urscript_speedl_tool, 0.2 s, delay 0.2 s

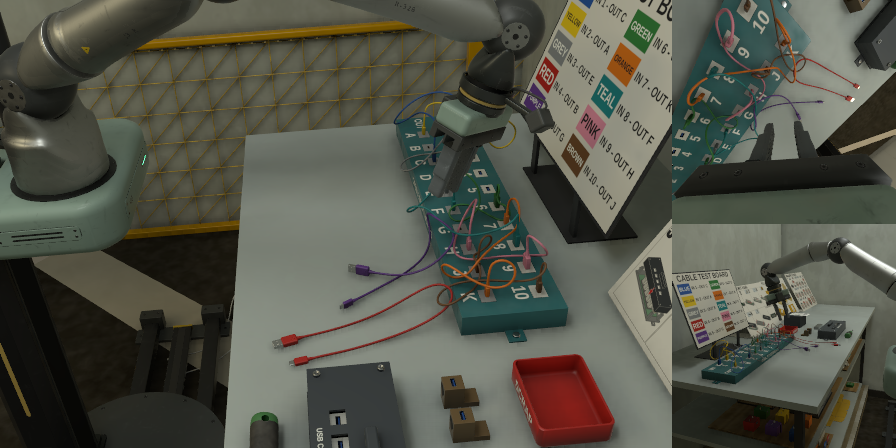R 123 504 845, -33 94 -3, -65 -25 -72, 28. Camera 656, -3 55 83, 100 5 0

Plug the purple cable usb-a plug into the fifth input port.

speedl(in_tool([-0.048, 0.032, 0.036, -0.10, -0.19, -1.33]), a=5)
rq_move(190)
